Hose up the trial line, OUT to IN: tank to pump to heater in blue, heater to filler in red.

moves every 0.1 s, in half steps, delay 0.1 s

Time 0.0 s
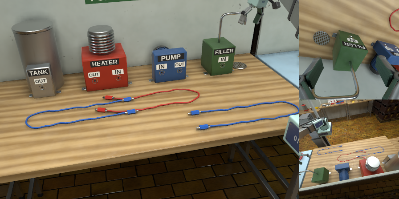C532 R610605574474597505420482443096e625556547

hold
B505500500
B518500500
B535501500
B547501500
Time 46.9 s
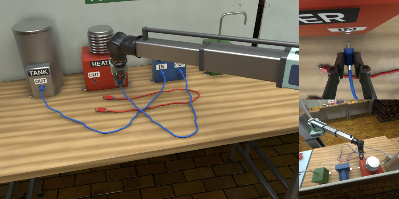C532 R464658541492593537598500521018e490603507

R494498524
R494500524
R496500523
R494500527
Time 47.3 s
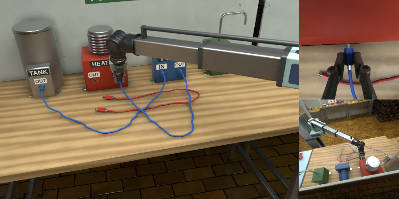C532 R463657545492593536598500521018e488603511

R492502530
R492502530
R492502533
R492502533
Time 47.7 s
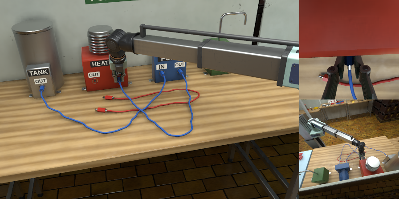C532 R463657547493593535598500521018e487603514

hold
hold
hold
hold
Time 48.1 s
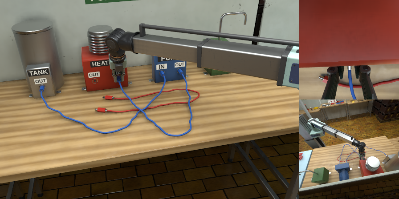C532 R462657548493594534598500521018e487603515

R494502527
hold
R494502530
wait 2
R497502516
R499502504
R501502499
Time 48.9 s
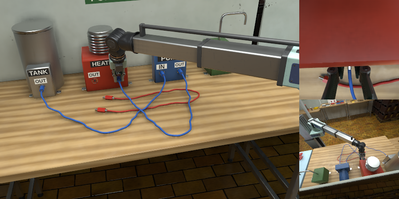C532 R462657548493594534598500521018e487603515

R503502497
R503500497
hold
hold
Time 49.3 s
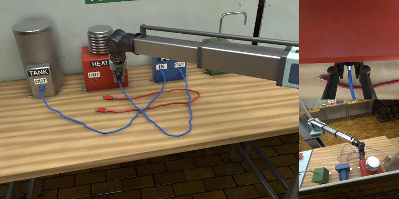C532 R462658548492593537598500521018e488603514

R503500497500502500518
hold
R503500497
hold
hold
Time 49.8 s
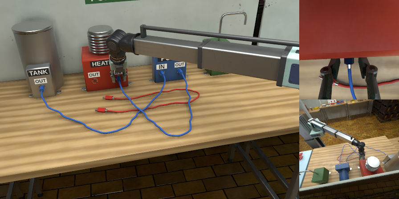C532 R462657547492593537598500521036e488603513

hold
R502486491500498500500
R504462477500496500500
R505446464500486500500
R505448462501472501500
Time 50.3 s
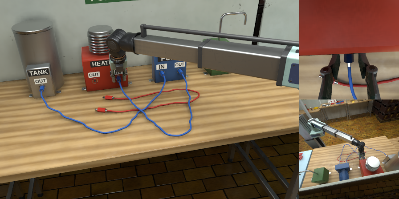C532 R463656546492593536598500522036e489602512

R504462463503458500500
R501478466504452501500
R501484466504448501500
R500490467503448503500
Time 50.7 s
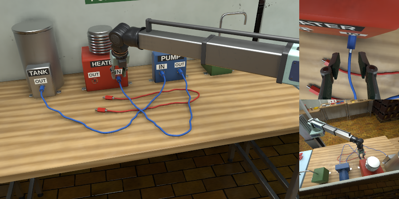C532 R464648540485592535592500540036e494595507

R498496469503448503500
R499502472503450503500
R499506472503450503500
R499508472503450503500
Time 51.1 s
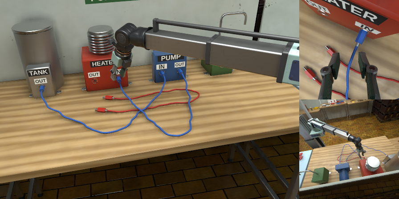C532 R463647535473591531576500565036e500595504

R497510470502448504500
R497512470502448504500
R496516472502448504500
R492520474502448504500
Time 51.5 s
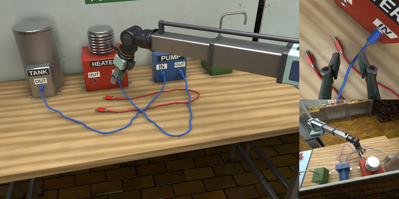C532 R463649530464590523554500584036e505597503

R485528481502450504500
R478534494502454504500
R479530502500464503500
hold
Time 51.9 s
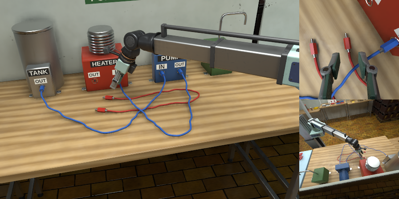C532 R461653526457589512528500596036e507601506

hold
hold
R500502500
hold
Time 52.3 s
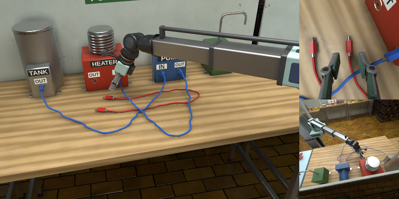C532 R459655527455589508519500598036e505603508

hold
R500500500
R494512500
R485534502
R478554504
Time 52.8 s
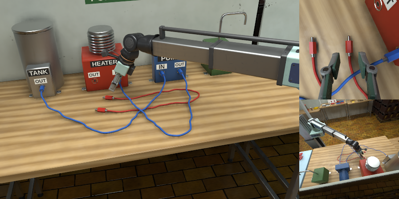C532 R459656527455589508519501598036e505603508

R475560504
R478554504
R482544502
R487534502
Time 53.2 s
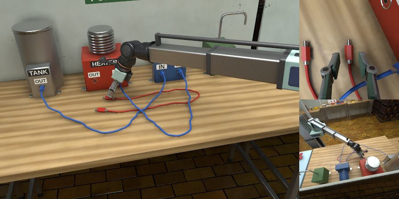C532 R455664527455589508519501598036e502611509

R493520502
R497510500
R500504500
R500502500500500500464
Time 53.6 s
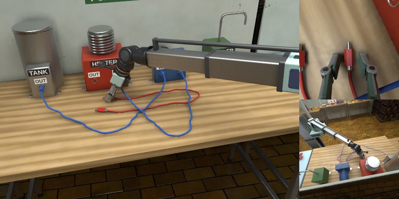C532 R454669528455589508519501598036e500615509

hold
hold
hold
hold
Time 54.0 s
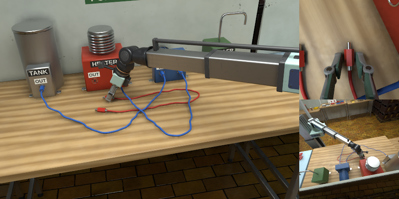C532 R454669528455589508519501598019e500615509

hold
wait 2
R487472496
R473446494500502500500
R464430492500512500500
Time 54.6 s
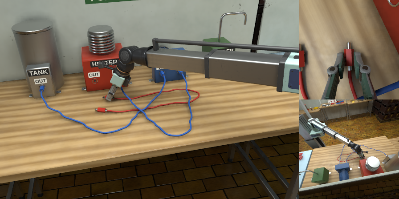C532 R453669528455589508519501598018e500615509

R464434492500524500500
R471446493500536500500
R476454494501542501500
R478462494501546501500
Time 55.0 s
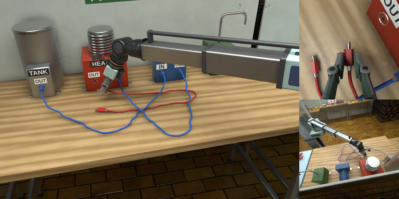C532 R448658526456589513529501596018e494605506

R481470494500548500500
R480474493500548500500
R481476491500548500500
R482482490501548499500
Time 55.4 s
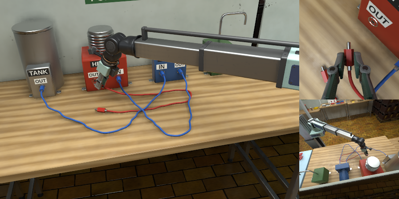C532 R444652525461589524553501585018e488600499

R482490487500548500500
R482504487500548500500
R485514492500548500500
R486522504500548500500
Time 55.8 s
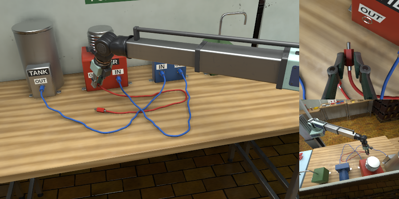C532 R441650523469589534574500567018e481599493

R488522513500548500500
R489522525500548500500
R490522532500548500500
R491522537500544500500
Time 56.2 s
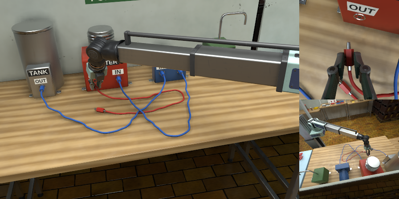C532 R439654525479589541590500544018e474602491

R492522539501536499500
R494516530501524499500
hold
hold
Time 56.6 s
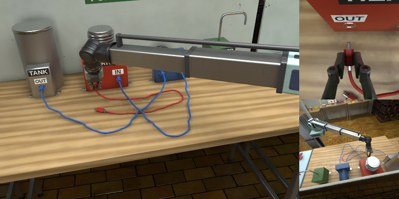C532 R438657531489589545597500524018e467605495

hold
hold
R498500517
R495498533
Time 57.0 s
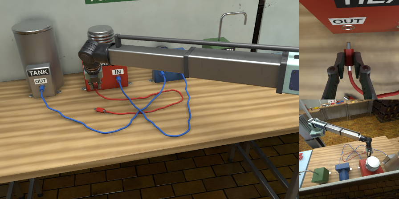C532 R438658531490589545598500522018e466605495

R492498541499502501500
R493500537
R494500527
R494500524
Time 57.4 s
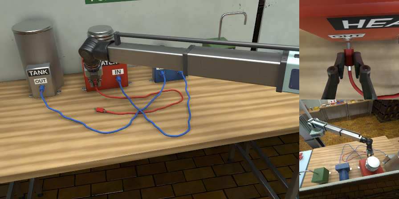C532 R437657538490589545598500521018e465605500

R496500523
R494500524
R496500526
R494500530
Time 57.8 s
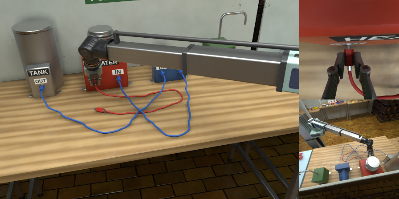C532 R436658540490589544598500521018e464605504

R494500530
R493500531
R493500531
hold
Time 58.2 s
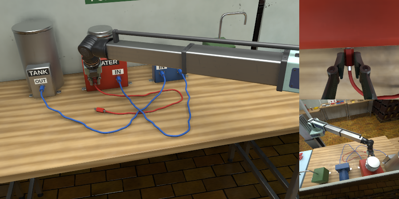C532 R436657542491590543598500521018e463605506

hold
R498500511
R500500503
R501500499
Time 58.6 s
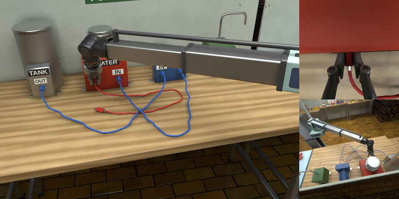C532 R436657542490590543598500521018e463605506

R504500496
R503500497503500500500
hold
hold
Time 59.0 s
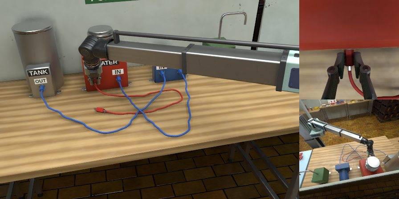C532 R436658542490589545598501522018e464605505

R504498498500500500518
hold
hold
hold
hold
